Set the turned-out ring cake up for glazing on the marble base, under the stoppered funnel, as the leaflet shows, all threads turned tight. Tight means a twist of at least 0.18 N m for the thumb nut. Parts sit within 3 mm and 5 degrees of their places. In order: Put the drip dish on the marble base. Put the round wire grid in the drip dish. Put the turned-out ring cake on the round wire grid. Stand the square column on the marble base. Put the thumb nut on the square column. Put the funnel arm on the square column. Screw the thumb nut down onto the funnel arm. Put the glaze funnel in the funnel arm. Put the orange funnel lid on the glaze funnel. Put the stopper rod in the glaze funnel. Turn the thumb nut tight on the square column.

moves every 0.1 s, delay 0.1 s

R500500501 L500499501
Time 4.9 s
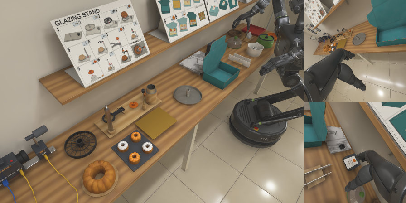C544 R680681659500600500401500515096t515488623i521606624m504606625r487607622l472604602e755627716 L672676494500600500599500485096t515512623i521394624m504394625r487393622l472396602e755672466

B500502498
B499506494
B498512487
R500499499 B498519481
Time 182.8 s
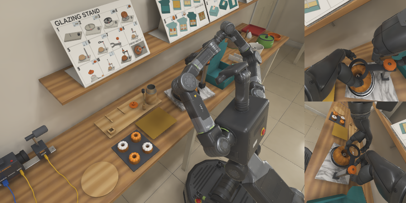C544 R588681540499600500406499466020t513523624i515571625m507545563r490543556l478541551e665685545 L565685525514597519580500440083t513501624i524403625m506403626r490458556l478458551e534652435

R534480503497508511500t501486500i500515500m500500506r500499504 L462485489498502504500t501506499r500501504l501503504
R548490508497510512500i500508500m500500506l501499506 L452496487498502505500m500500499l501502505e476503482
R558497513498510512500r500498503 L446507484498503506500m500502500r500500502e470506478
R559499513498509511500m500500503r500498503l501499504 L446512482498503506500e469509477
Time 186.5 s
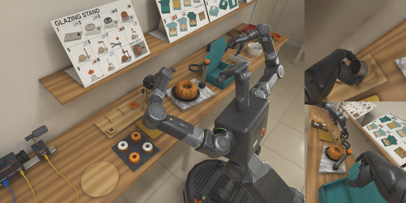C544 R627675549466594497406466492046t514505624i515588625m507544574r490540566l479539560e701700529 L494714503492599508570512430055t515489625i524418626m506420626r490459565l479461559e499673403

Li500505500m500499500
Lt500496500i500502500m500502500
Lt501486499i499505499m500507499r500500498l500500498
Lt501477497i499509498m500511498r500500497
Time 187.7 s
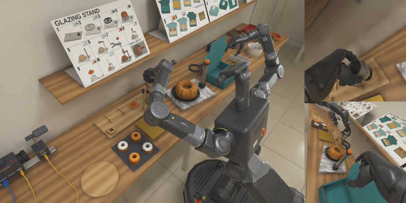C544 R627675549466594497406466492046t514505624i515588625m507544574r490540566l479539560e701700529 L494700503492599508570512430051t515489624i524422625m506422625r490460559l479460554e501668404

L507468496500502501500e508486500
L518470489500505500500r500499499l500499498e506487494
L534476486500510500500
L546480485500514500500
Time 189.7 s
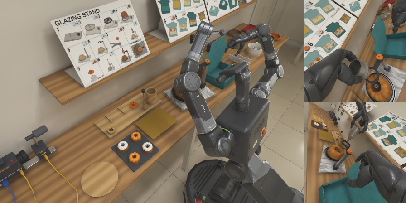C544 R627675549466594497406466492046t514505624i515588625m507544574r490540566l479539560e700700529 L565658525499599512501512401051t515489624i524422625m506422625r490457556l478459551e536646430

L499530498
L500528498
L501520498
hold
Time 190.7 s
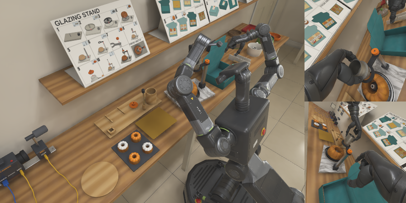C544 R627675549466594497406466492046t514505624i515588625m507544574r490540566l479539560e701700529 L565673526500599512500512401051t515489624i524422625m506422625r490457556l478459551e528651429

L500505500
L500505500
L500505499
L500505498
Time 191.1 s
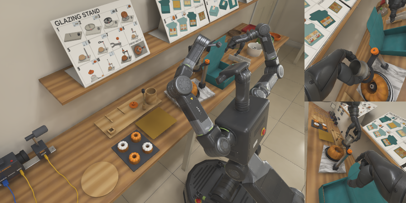C544 R627675549466594497406466492046t514505624i515588625m507544574r490540566l479539560e701700529 L565675526501599511500511401051t515489624i524422625m506422625r490457556l478459551e528652430

L500505498t503475496i498513498
L500505498
L500504499
L500505498
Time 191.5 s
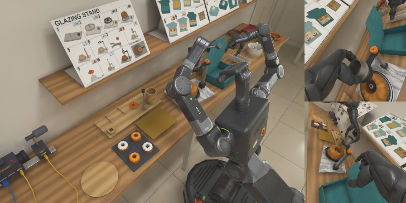C544 R627675549466594497406466492046t514505624i515588625m507544574r490540566l479539560e701700529 L565677526501599511500511401051t516489624i524422625m506423625r490457556l478459551e527653430

L500505498
L500505498
L500504498
L500505498
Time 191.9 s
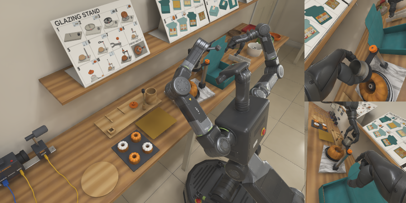C544 R627675549466594497406466492046t514505624i515588625m507544574r490540566l479539560e701700529 L565680526501599511500511401051t516489624i524422625m506423625r490457556l478459551e526653430

L500505498
L500505499
L500504499
L501504499
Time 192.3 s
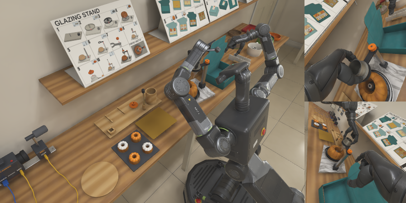C544 R627675549466594497406466492046t514505624i515588625m507544574r490540566l479539560e701700529 L565682526501599511500511401051t516489624i524422625m506423625r490457556l478459551e525654430

L501502498t501475496
hold
hold
hold
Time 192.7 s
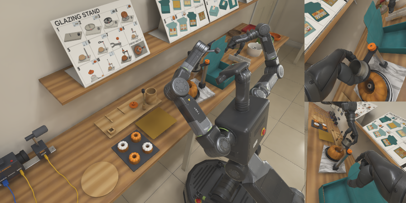C544 R627675549466594497406466492046t514505624i515588625m507544574r490540566l479539560e701700529 L565683526501599511500511401051t515489624i524422625m506423625r490457556l478459551e524655430

L500500499t500487499i499507499m500506499
Lt501500500i500500501m500501500
L500499499t500501500i500499500m500499500
L501496498t500501500i500498500m500498500
L501488497t500501500i500498499m500497500
L500477496t500502500i500497500m500497500
L500469495500500500500t500507500i500490500m500490500r500500503l500500502
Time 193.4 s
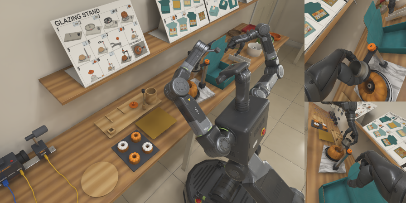C544 R627675549466594497406466492046t514505624i515588625m507544574r490540566l479539560e701700529 L565682526501599511500511401056t515492624i524420625m506420625r490457556l478459551e525654430

L497469493t500510500i500486500m500487500r500501504l500501503
L488475488499498500500t500507500r500502507l501502506
L475485481499496500500l501501503e491494483
L461499475499495500500m501498500r500499503e479499474
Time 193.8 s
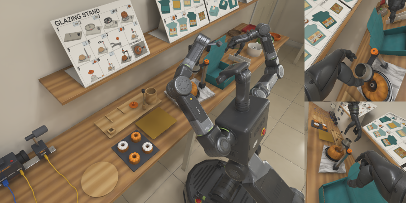C544 R627675549466594497406466492046t514505624i515588625m507544574r490540566l479539560e701700529 L564672524500599510501510401078t515501625i524407625m506408625r490459560l478460554e527652429

L453510471499494500500r500500502l500500502
L450517471499493500500r500500502
L449518471498493500500
L450519472498493500500r500500501l500500502e474512469
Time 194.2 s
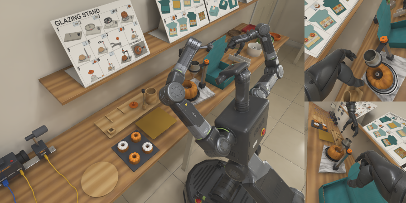C544 R627675549466594497406466492046t514505624i515588625m507544574r490540566l479539560e700700529 L547674514500600509509509401080t515501624i524406625m507406625r490459564l478460557e517653417

L449519472498493500500r500501501e477512469
L449518473498493500500l501500501e478515469
L449519473498493500500e479518471
L449519474499493500500e482517472
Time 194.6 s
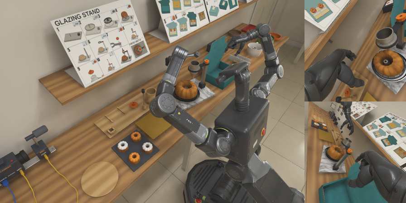C544 R627675549466594497406466492046t514505624i515588625m507544574r490540566l479539560e701700529 L527682503499600507518507402080t515501624i524406625m507406625r490460566l478461559e507659404

L448520474499494500500e484517472
L448520475499494500500e486517474
L448520476498494500500
L449522478498493500500
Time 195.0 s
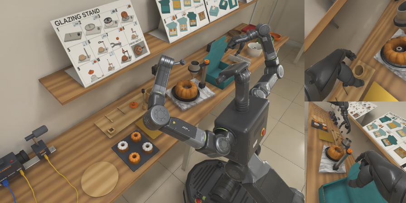C544 R627675549466594497406466492046t514505624i515588625m507544574r490540566l479539560e701700529 L507690493499600505527505404080t515501624i524406625m507406625r490460566l479460559e500665393

L448525480498493500500
L448528484499492500500
L449531488499492500500e493517492
L452535495498492500500e495514499
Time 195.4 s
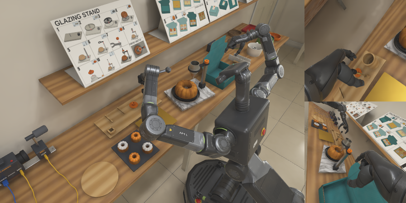C544 R627675549466594497406466492046t514505624i515588625m507544574r490540566l479539560e701700529 L487700486499600503536503407080t515501624i524406625m507406625r490460566l479460559e496673385

L456538502498492500500
L464539511499492500500
L471538517499493500500
L481531518499495500500
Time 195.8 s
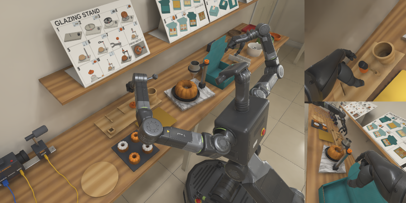C544 R627675549466594498406466492046t514505624i515588625m507544574r490540566l479539560e701700529 L470714486500600500545500411080t515501624i524406625m507406625r490460566l479460559e494679387

L489523515500497500500
L496511508
L499504502
hold
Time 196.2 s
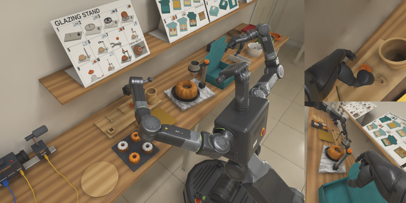C544 R627675549466594497406466492046t514505624i515588625m507544574r490540566l479539560e701700529 L464724492500600499550499413080t515501624i524406625m507406625r490460566l479460559e493684394

hold
L500499499
L500502499t500495500i500505500m500505500
L500508499500499500500
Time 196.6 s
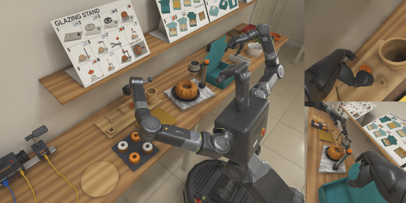C544 R627675549466594497406466492046t514505624i515588625m507544574r490540566l479539560e701700529 L464724492500600500550500413080t515501625i524406625m507406625r490460566l479460559e493684394

L501514498i500505500m500505500
L500517498t500496500i500505500m500505500e499504499
L500517498t500496500i500506500m500505500
L500516499t500496500i500505500m500505500
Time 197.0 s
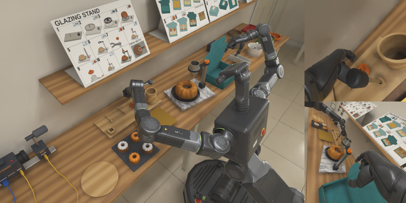C544 R627675549466594497406466492046t514505624i515588625m507544574r490540566l479539560e701700529 L464730492500600500550500414067t515495625i524413625m507413625r490460566l479460559e493686394

L501516499t500496500i500505500m500505500
L500517498t500496500i500505500m500505500
L500513498t500496500i500505500m500505500
L500506499t500496500i500505500m500505500
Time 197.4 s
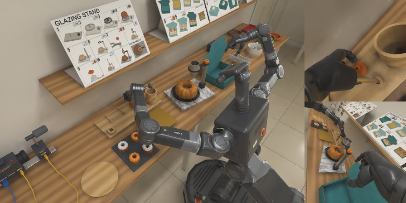C544 R627675549466594497406466492046t514505624i515588625m507544574r490540566l479539560e701700529 L465737492500600500550500414055t515490625i524420625m507419625r490460566l479460559e492688394

Lt500496500i500505500m500505500
Lt500496500i500505500m500505500
Lt500496500i500505500m500505500
Lt500495500i500505500m500505500
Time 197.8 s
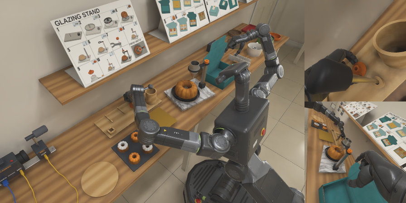C544 R627675549466594497406466492046t514505624i515588625m507544574r490540566l479539560e701700529 L465738492500600500550500414044t515485625i524426625m507426625r490460566l479460559e492689394

Lt500495500i500505500m500505500
Lt499500500i500505500m500499500
Li500505500
Lt500495499i499501499m500502499
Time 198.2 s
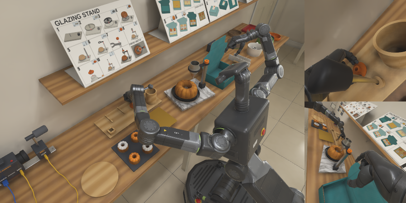C544 R627675549466594497406466492046t514505624i515588625m507544574r490540566l479539560e701700529 L465738492500600500550500414041t515485625i524431626m507427625r490460566l479460559e492689394

Lt501490499i499503499m500505499r500500498l500500499
Lt501489499r500500497l500500497
Lt501492499i500504499r500500497
Lr500500497l501500498
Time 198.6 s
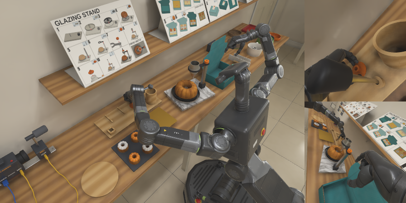C544 R627675549466594497406466492046t514505624i515588625m507544574r490540566l479539560e701700529 L465738492500600500550500414037t515483625i524429626m507431624r490460564l479460557e492689394

Lr500500497l501499498
Lt500496500i500503500m500502500l500499498
Lr500499498l500500498
Lt500497500i500503500m500502500r500499498l500500498
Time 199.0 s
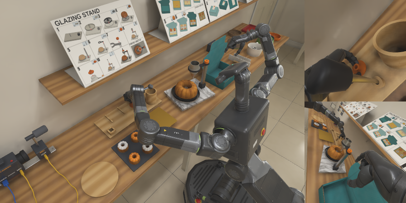C544 R627675549466594497406466492046t514505624i515588625m507544574r490540566l479539560e701700529 L465738492500600500550500414027t516476624i524434625m506432624r490460561l479460555e492689394

Lt500497500i499503500m500503500
Lt500497500i499503500r500499499l500499499
Lt500497500i500503500m500503500r500499499
Lt500497500i500504500m500503500
